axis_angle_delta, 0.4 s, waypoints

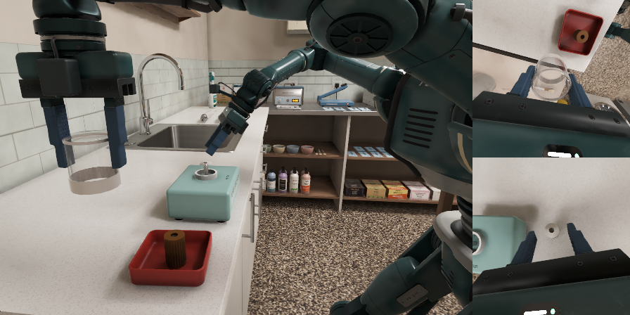R 570 -126 93, 58 18 -79, 30 -95 0, 56. L 594 329 198, -1 0 -100, -99 -11 1, 57. Camera 356 644 302, 17 -94 -29, -98 -18 -1

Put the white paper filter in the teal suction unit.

right position: 1.7 0.8 -6.2; rotation: -0.12 -0.15 -0.98 0.5
left position: 0.0 0.0 0.0; gripper: 4.7
